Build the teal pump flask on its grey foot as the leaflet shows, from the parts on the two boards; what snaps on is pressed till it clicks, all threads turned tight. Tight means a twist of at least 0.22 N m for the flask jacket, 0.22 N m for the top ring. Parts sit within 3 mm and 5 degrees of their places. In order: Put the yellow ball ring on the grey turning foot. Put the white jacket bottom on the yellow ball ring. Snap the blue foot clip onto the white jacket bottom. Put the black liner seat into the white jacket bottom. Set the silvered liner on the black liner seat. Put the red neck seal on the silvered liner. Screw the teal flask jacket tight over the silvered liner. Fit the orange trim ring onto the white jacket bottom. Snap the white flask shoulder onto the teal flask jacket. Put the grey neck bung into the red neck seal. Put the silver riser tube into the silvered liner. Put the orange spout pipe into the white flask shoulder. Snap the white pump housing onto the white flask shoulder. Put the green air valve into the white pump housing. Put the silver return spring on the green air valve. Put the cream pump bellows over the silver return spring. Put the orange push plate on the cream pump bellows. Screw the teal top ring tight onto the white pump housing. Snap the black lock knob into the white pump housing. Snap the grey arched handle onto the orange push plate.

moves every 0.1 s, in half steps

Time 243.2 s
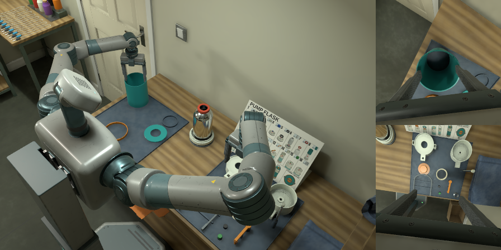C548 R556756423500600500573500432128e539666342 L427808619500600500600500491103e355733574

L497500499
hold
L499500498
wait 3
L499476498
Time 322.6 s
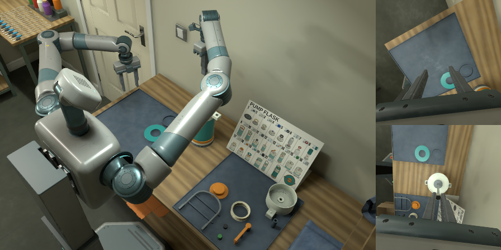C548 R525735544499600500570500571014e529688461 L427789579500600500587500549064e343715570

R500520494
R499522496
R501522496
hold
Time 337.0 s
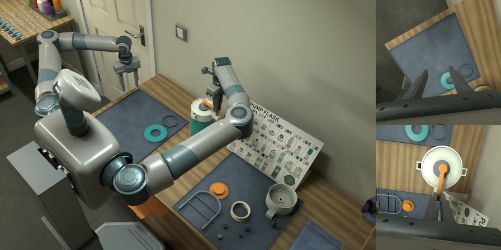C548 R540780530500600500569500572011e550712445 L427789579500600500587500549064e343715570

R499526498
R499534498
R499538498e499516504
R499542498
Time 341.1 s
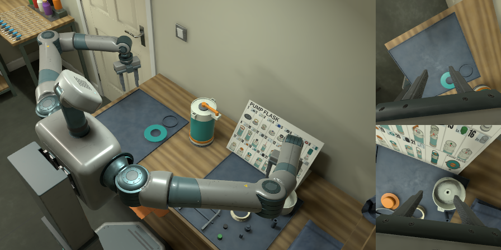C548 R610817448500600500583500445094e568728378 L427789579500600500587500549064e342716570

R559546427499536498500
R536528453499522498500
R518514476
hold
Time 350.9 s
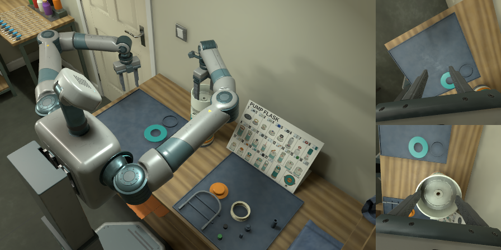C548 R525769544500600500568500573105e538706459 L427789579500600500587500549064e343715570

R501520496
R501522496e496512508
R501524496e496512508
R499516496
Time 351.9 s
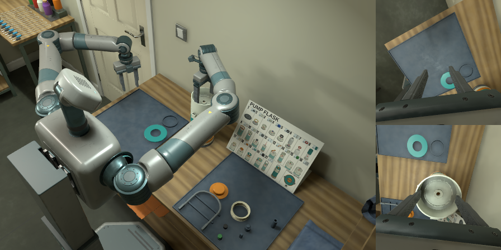C548 R525774544500600500568500573105e538709459 L427789579500600500587500549064e343715570

R499506496
R499514496
R499518498
R499526498
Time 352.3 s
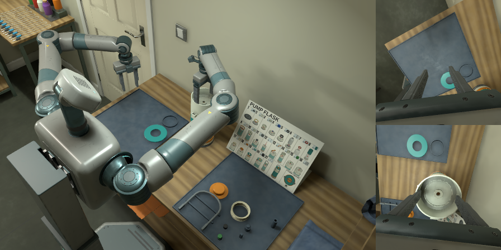C548 R525775544500600500568500573105e538709459 L427789579500600500587500549064e343715570

R501534497
R501538497
R501538497
R499538498
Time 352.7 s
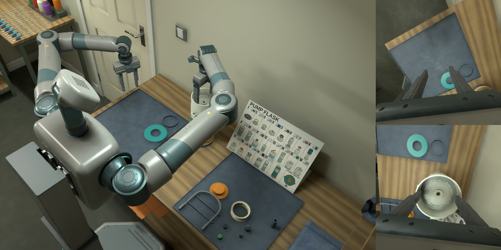C548 R525775544500600500568500573105e538710460 L427789579500600500587500549064e343715571

hold
hold
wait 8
R501518496
R501502496
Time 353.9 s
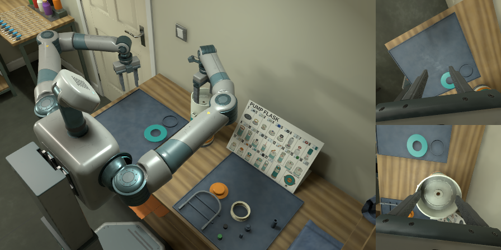C548 R525775544500600500568500573105e538710460 L427789579500600500587500549064e343715571

R501498496
R499496496500500500490
R498494494
R498494494500500500493
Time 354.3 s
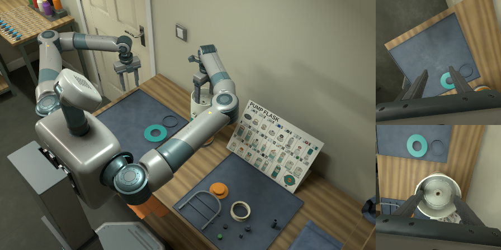C548 R525775544500600500568500573092e538710459 L427789579500600500587500549064e343715570

R498492494
hold
R499494496
R501492496
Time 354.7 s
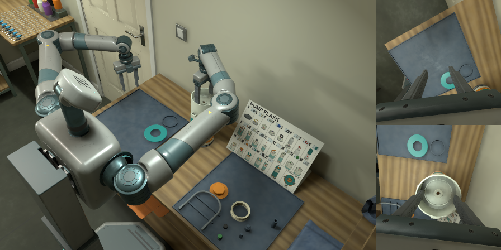C548 R525774544500600500568500573092e538709459 L427789579500600500587500549064e343715570

R501474496
R500450494e490472503
R501424483e494456495
R502408466e506448477
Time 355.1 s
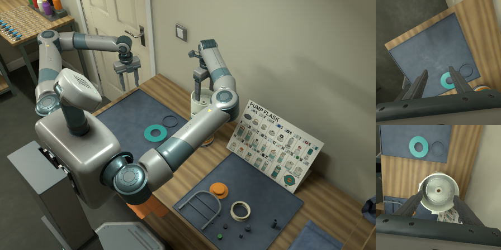C548 R525766543500600500568500573092e538705459 L427789579500600500587500548064e343715570

R507422429e533456450
R512446396500502500500e558470417
R515484366e577490390
R518512348e583506376
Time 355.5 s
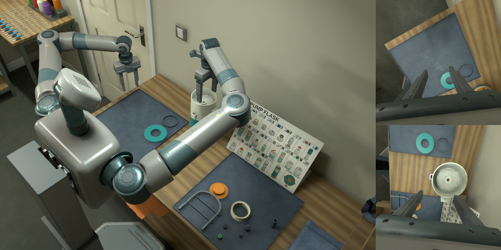C548 R527758527501600501569499572092e546699447 L427789579500600500587500548064e343715570

R518538342e580522373
R515552340499500503493e573530371
R514564343e565538371
R513570345499502503486e556540370
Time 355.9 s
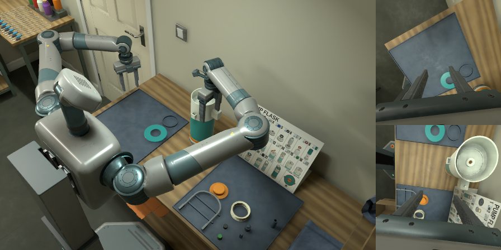C548 R530765505500600501569499572092e559702425 L427789579500600500587500549064e342715570

R513576347
R514578349498502501478
R514582349
R514582351498500501493
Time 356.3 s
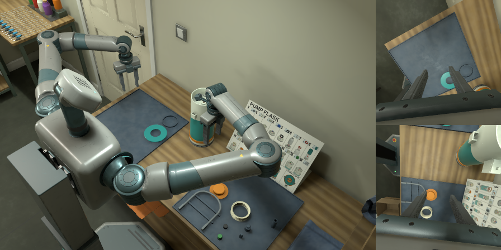C548 R533779479500600501570499572063e566709403 L427789579500600500587500549064e342715570

R513584354
R512584356499500503493
R512586358e499546362
R512586358498500501494e490546365
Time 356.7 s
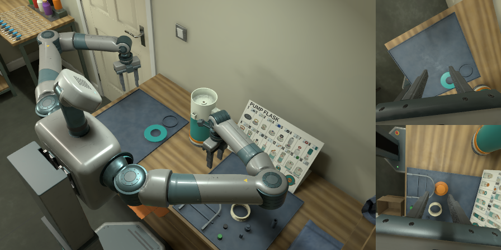C548 R535791458500600501570500572056e568718380 L427789579500600500587500549064e343715570

R513588360e482546361
R511588360498502501490e473546360 Le507500502
R511590360
R512592362
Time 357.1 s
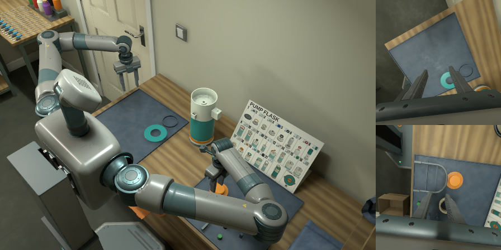C548 R538808433499600500570500571040e564725356 L427789579500600500587500549064e343715570

R514592362
R512592362
R513590366
R510588371
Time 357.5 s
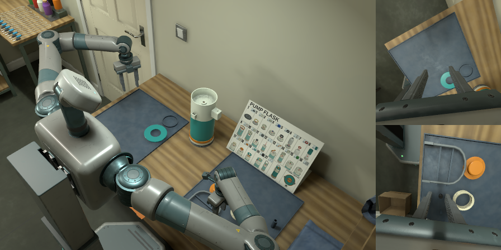C548 R540823412499600500570501571040e555730334 L427789579500600500587500549064e343715570

R509578388
R508562410
R505538442
R501518470
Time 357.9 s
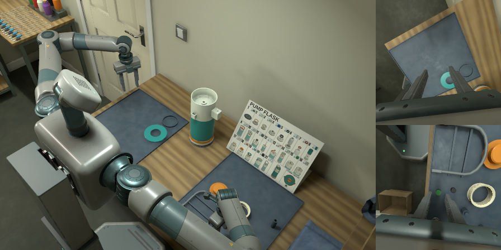C548 R541832398499600500570501571040e546730321 L427789579500600500587500549064e343715571

hold
hold
hold
hold
R502516499
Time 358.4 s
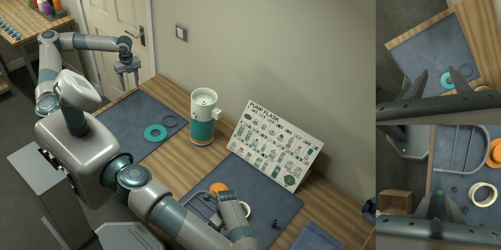C548 R541833397499600500570501571040e546730320 L427789579500600500587500548064e343715571

R503532501501500497500
R505546503
R503552503
R502552499
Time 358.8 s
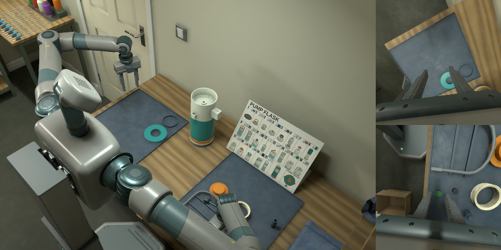C548 R542839398500600500570500571040e548732323 L427789579500600500587500549064e343715571

R500548500
R497532499
hold
hold
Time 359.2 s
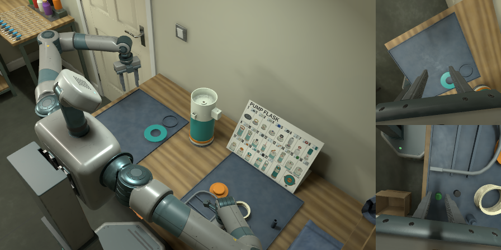C548 R542846398500600500570500571040e549734325 L427789579500600500587500548064e343715571

hold
hold
R500500500500500500460
hold
hold
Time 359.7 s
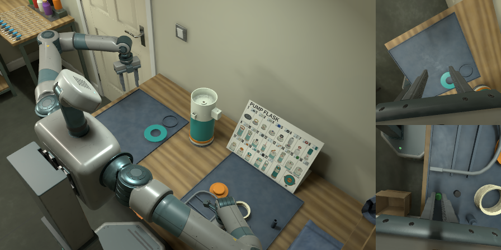C548 R542846398500600500570500571019e549734326 L427789579500600500587500549064e343715571

hold
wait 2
R499476498
R499448503
R495412516
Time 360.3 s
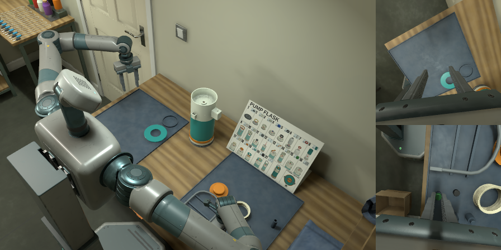C548 R542843398500600500570500571018e549733324 L428789579500600500587500549064e343715571

R492386536
R489372564
R487370588e541482558
R485376607e559478590
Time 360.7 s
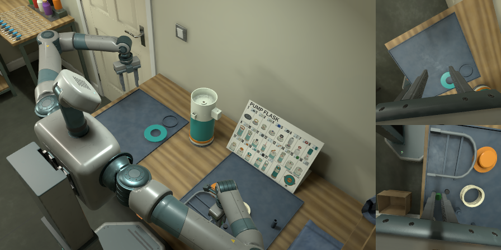C548 R541824407500600500570499571018e550730326 L427789579500600500587500549064e343715571

R484382618
R482388625
R482392629
R480398632
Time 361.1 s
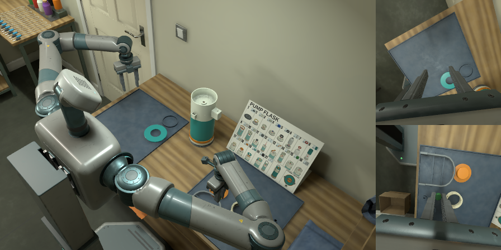C548 R539806426500600500570500571018e560726345 L428789579500600500587500548064e343715571

R479404636
R478408639
R479410641e525446662
R477414643e516444654
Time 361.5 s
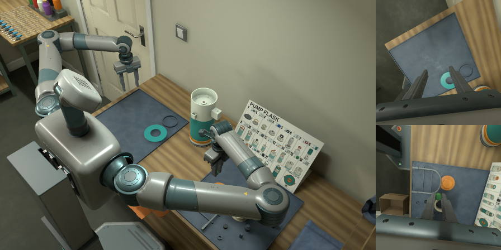C548 R536793446500600499570500571018e567719370 L427789579500600500587500549064e343715570

R478416645
R478420645
R479422647
R479424649
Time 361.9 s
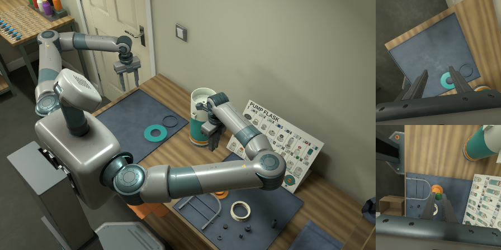C548 R533778473500600499570501571018e567710395 L427789579500600500587500549064e343715570

R479428649e468458646
R478432651e459460645
R478434651e450460641
R478438653e441466642
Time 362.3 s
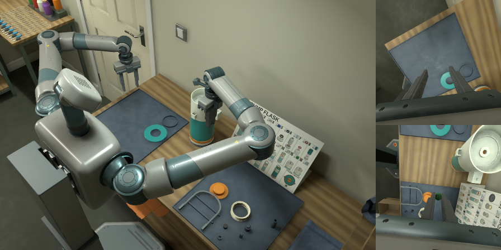C548 R530767498500600499570501571018e561703419 L427789579500600500587500548064e343715570

R478442653e433472640
R479450655e422478641
R480460657e412484641
R481474655
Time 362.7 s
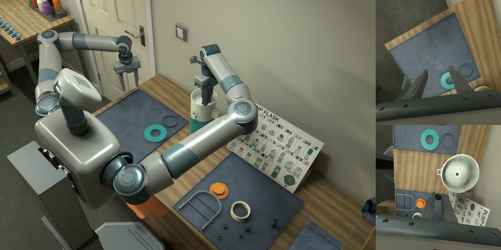C548 R526758523499600499570501571018e549699442 L427789579500600500587500549064e343715570

R482490646
R486518615
R491538580
R498536542
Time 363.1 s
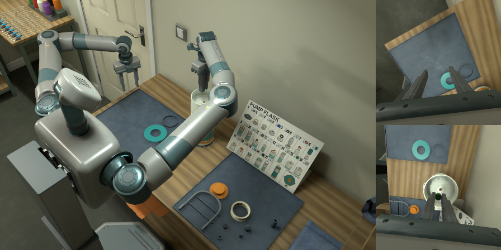C548 R523759544500600499570501571018e535701460 L427789579500600500587500549064e343715570

R503522518
hold
hold
R499500496
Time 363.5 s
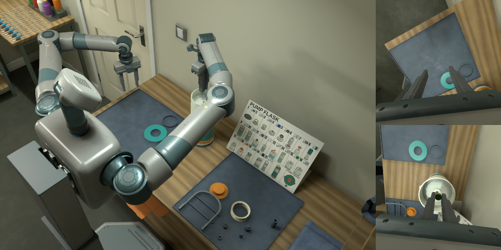C548 R523762547500600500570500571018e534703462 L427789579500600500587500548064e343715570

hold
R500508494
R503524491
R506540486
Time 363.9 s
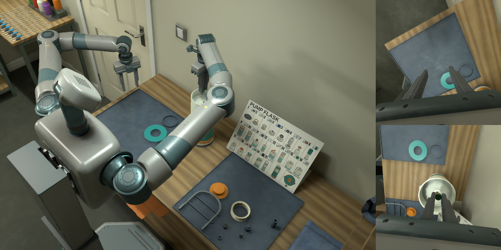C548 R523764547500600500570500571018e534703462 L427789579500600500587500549064e343715570

R507550483e513528496
R508552485e513528494
R506548486e511524495
R505538490
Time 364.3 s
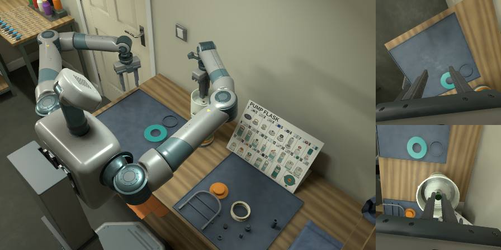C548 R524771545500600500570500571018e537707460 L427789579500600500587500548064e343715570

R504530492
R500524494
R501522496
R499524496
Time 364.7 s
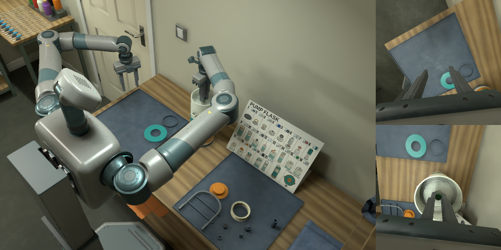C548 R525777544500600500570500571018e538710460 L427789579500600500587500548064e343715570

R501526496
R499524496
hold
hold
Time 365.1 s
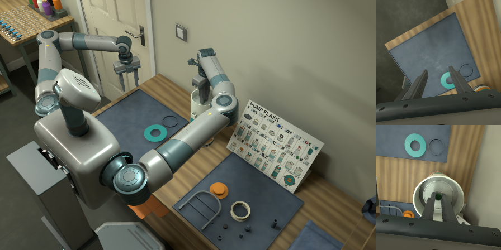C548 R525779544500600500570500571018e538711460 L427789579500600500587500549064e343715570

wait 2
R501520496
R501526496
R501528496
hold
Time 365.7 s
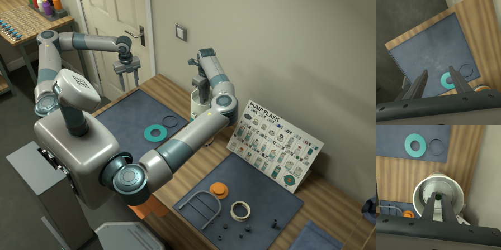C548 R525779544500600500570500571018e538712460 L427789579500600500587500549064e343715571

hold
R499514496
R499500496
R499498496
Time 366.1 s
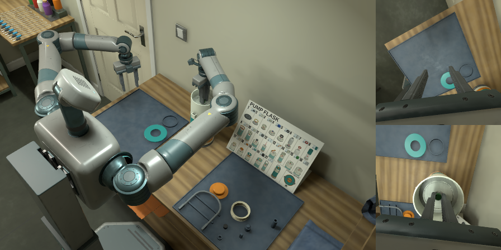C548 R525779544500600500570500571018e538712460 L427789579500600500587500549064e343715571

R499496496500500500518
hold
hold
hold
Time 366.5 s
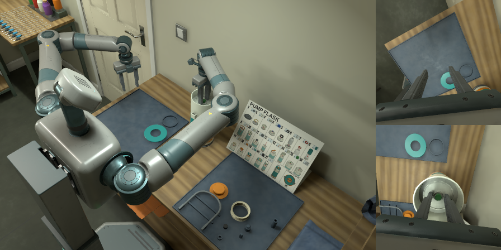C548 R525779544500600500570500571036e539712460 L427789579500600500587500548064e343715570

R499494496
R499474496
R500450494
R504420480e500456487
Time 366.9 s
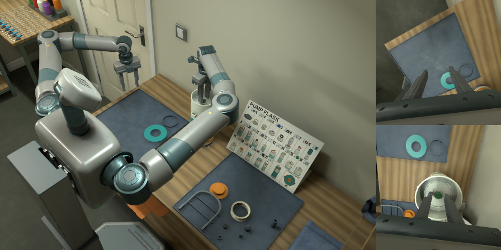C548 R525776544500600500570500571036e538710459 L427789579500600500587500549064e343715570

R510406457e515448468
R518416417e542450434
R530440380e568466401
R538474352e583484376
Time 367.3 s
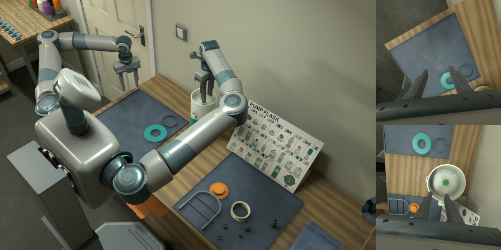C548 R527763534501600500570499571036e544702450 L427789579500600500587500548064e343715570

R542502338e585502363
R541524334e579516358
R538536333499500503503e571522352
R536546334
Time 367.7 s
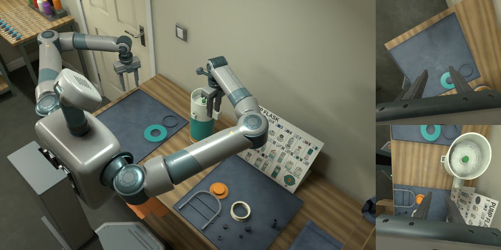C548 R535765505501600501570499571039e558702426 L427789579500600500587500549064e343715570

R537552336
R539558335
R539562337498500501504
R538566339
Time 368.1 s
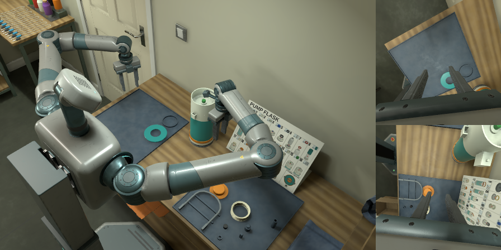C548 R541775480500600501570499571043e566708401 L427789579500600500587500549064e342715570

R537568342e513542345
R535570344
R535570344498500501511
R536570346
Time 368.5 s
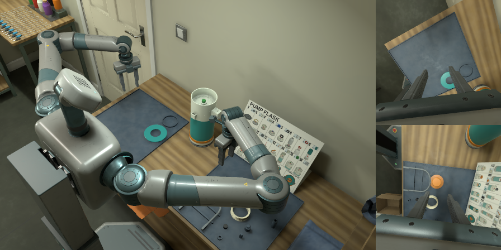C548 R547786455500600501570499571054e568716375 L427789579500600500587500549064e343715570

R536572346
R534574347
R534576347
R535578349
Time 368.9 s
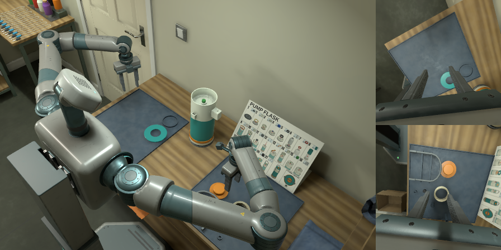C548 R554799430500600501570500571054e562723348 L427789579500600500587500549064e343715570

R535578351
R535578351
R533580351
R533582351
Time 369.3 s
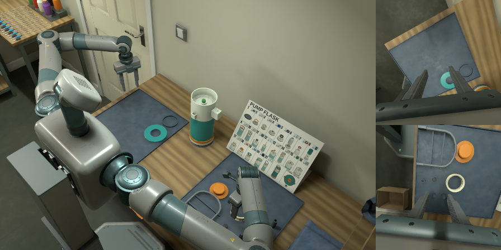C548 R559810410500600501570500571054e550727326 L427789579500600500587500549064e343715571

R534584353
R535584355e426502418
R533584362e433500433
R526576381e447502451
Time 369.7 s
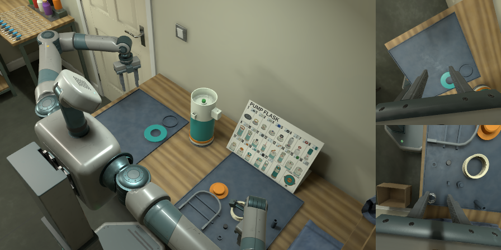C548 R565826384500600500570500571054e538727311 L427789579500600500587500549064e343716571

R521562406
R513540441
R506520471
R501506489
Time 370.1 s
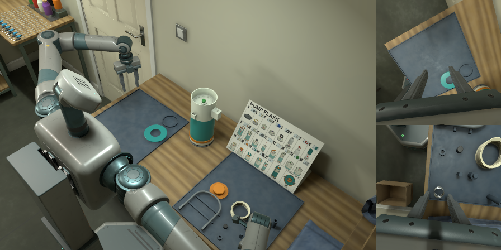C548 R568832375500600501570500571054e533727306 L428789579500600500587500549064e343715571

hold
hold
hold
R500514500
R503532503
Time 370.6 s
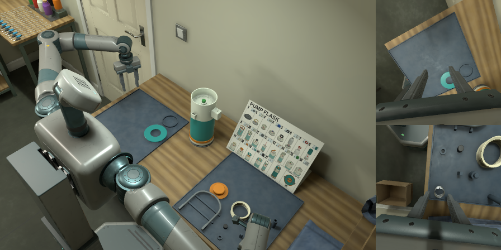C548 R568834374500600500570500571054e533727306 L427789579500600500587500548064e343715571

R503544503498500501500
R501550504
R501548502
R497546499
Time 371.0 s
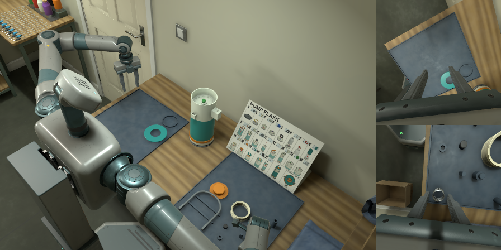C548 R568842375499600499570501571054e537728310 L428789579500600500587500548064e343715571

R497530499
hold
R497504499
hold
hold
